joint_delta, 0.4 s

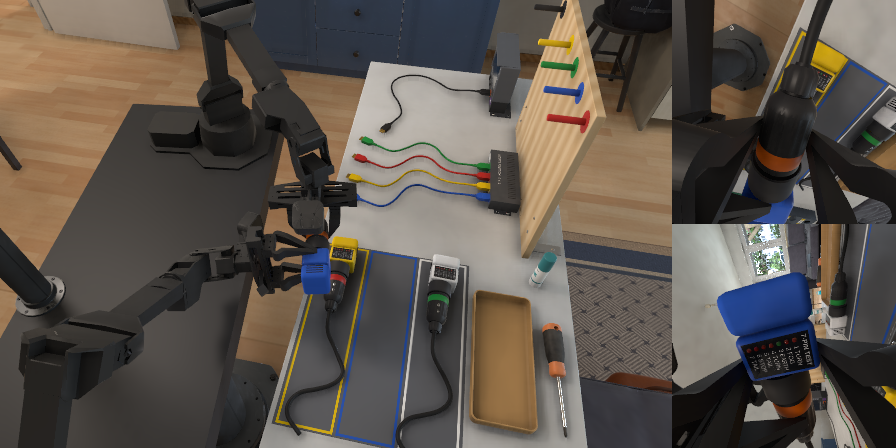R joints 84 50 77 -100 83 33, 318 54 158, 99 10 6, 7 -8 -99, 52. L joints 53 14 94 2 63 -34, 321 111 159, 6 -14 -99, 100 7 5, 39. Camera 399 -417 847, -5 63 -78, 100 8 0

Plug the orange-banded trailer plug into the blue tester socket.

R500500500501501498490 L501500500500500503527
